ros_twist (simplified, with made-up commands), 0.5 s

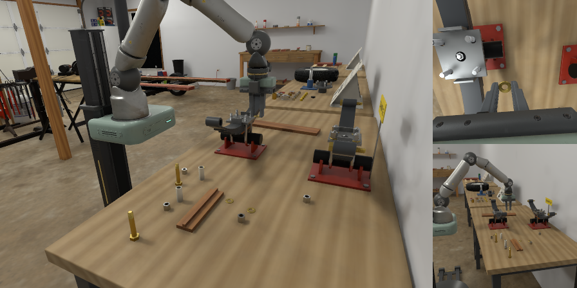R 576 28 973, 1 0 -100, 100 -2 1, 22. Base. Camera 829 -833 1216, -40 84 -37, 91 42 -3

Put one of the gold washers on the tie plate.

twist: {linear: {x: -0.087, y: 0.153, z: 0.037}, angular: {x: 0.00, y: 0.00, z: 0.00}}
gripper: {position: 0.000}
cmd_vel: {linear: {x: 0.000, y: 0.000}, angular: {z: 0.000}}
